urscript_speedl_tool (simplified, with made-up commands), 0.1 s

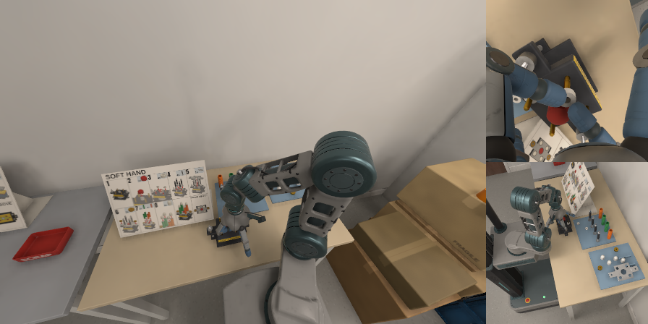R -29 648 316, -2 100 3, -88 0 -47, 10, tips 0 -14 127, 105 0 153, 0 15 127, -109 0 150. Base. Camera 747, 0 67 75, 100 0 0

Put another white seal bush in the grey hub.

speedl(in_tool([0.000, 0.000, 0.000, 0.00, 0.00, 0.00]), a=5)
rq_move(255)
set_thumb([0.000, 0.000, 0.000])
set_index([0.000, 0.000, 0.000])
set_middle([0.000, 0.000, 0.000])
set_ring([0.000, 0.000, 0.000])
set_base([0.000, 0.000, 0.00])
